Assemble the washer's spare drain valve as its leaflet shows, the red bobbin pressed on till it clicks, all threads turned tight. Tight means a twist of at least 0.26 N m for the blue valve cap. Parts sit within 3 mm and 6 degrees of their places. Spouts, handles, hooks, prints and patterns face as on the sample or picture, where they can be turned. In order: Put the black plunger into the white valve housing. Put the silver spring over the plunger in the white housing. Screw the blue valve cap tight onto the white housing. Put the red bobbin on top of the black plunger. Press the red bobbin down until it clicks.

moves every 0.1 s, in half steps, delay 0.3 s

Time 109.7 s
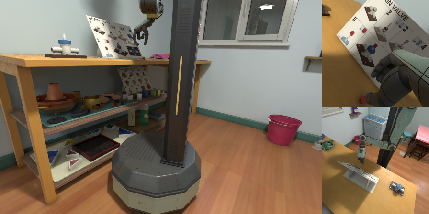C518 R461476568504600499402504522041t519526649i530586650m508586650r486548580e480431483

R499548498
R500532500502498499500
R500516500500498500500
hold
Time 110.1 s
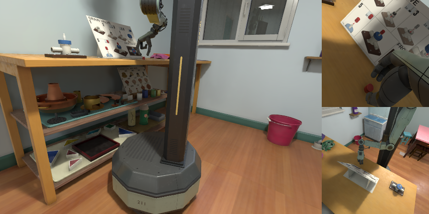C518 R464492571500600500402500518041t519526649i530586650m508586650r486548580e481431487

hold
Rt500502500i500497500m500498500
Rt500506500i500494500m500495500
Ri500494500m500495500
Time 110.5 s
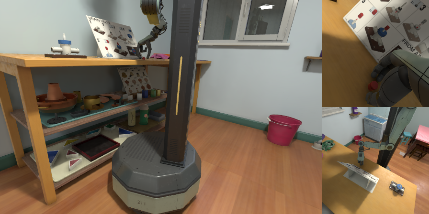C518 R464498571500600500401500516041t519526649i530586650m508586650r486548580e481431487

Rt500505500i500493500m500495500
Rt500504500i500493500m500495500
Rt500504500i500493500m500495500
Rt500504500i500493500m500495500
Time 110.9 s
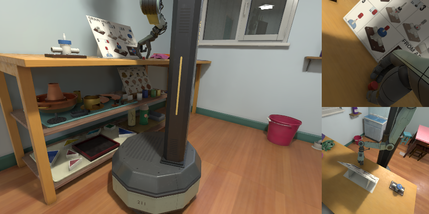C518 R464498571500600500401500516030t519531649i530580650m508581650r486548580e481431487

Rt500504500i500493500m500495500
Rt500505500i500493500m500495500
Rt500501500i500497499m500495500
Rm500495500
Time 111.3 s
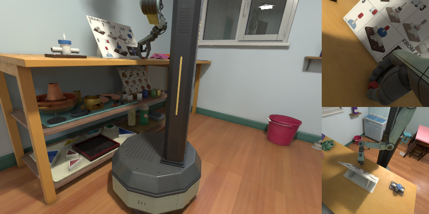C518 R464498571500600500401500516018t519536649i530571651m508575650r486548580e481431487

Rt501505499i500495499m500499499
Rt501510498i500494499m500499499r500500498
Rt501511497m500498498r500500496
R500498500i499494498m500496498
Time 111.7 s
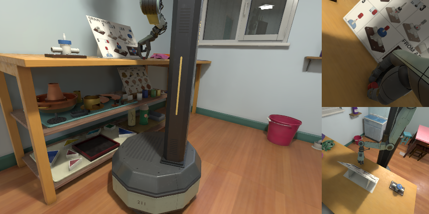C518 R464498571500600500401500516014t519536649i531569650m508570651r486548580e481431487

R500482500500494500500i498494498r500500496
R500460500502488499500t501509498r500500497
R498428501502486499500r500500497
R496406497499484498500t502511498i498493498r500501497
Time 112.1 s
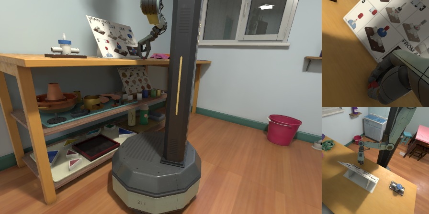C518 R464498571500600500401500516012t519538649i532567651m508571650r486548576e481431487

R490396489497480499500t502512497m499495498r500501497
R478400477498480501500r500501497
R459422455498482501500i499492497r500501497
R443446434498482501500
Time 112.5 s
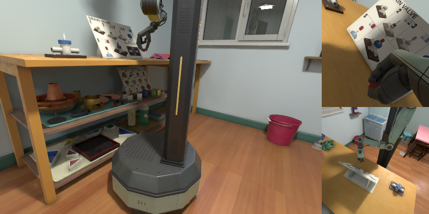C518 R464480571501600501400501504012t519538649i531567651m509571650r486549572e481431489

R434472421498480501500r500501498
R430490416498480501500
R427500415498480501500
R427502415496480502500
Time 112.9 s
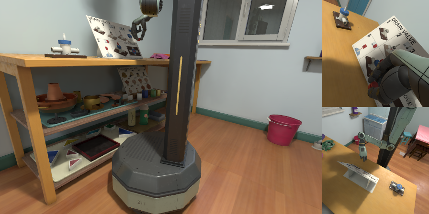C518 R454465560501600501401501489011t519538649i532566651m508571650r486550568e480431486

R427502415497482504500
R427502415499482503500
R427502415499482503500
R430502418499482503500
